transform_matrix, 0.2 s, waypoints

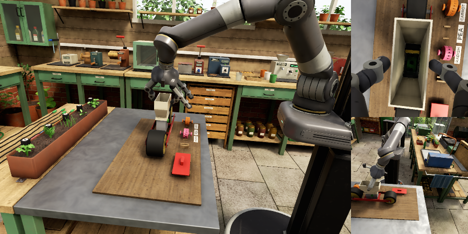R 671 104 214, 18 -39 -90, -96 -25 -8, 65, tips 0 -45 175, 30 124 157, 0 44 178, -30 121 161. Camera 349 984 500, 26 -89 -37, -95 -30 6
matrix: 0.192 -0.965 0.180 0.671 -0.886 -0.249 -0.391 0.104 0.422 -0.085 -0.903 0.214; gripper: 0.065; thumb: 0.000 -0.045 0.175; index: 0.030 0.124 0.157; middle: 0.000 0.044 0.178; ring: -0.030 0.121 0.161

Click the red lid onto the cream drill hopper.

matrix: 0.195 -0.964 0.182 0.671 -0.885 -0.253 -0.390 0.104 0.422 -0.084 -0.903 0.228; gripper: 0.066; ring: -0.030 0.124 0.157
